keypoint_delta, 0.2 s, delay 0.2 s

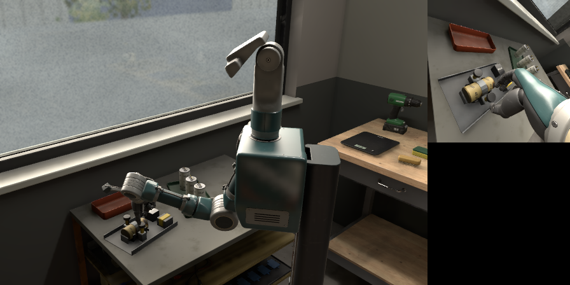R -261 874 1322, 0 100 1, 10 -1 100, 40, tips 15 20 124, 24 74 125, 6 74 125, -10 40 66, -21 39 60. Base. Camera 1800, 0 39 92, 100 -1 0

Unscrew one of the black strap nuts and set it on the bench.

R500524500500500504499500495t500500500i500499500m500500500r500500500l500500499 B500500500
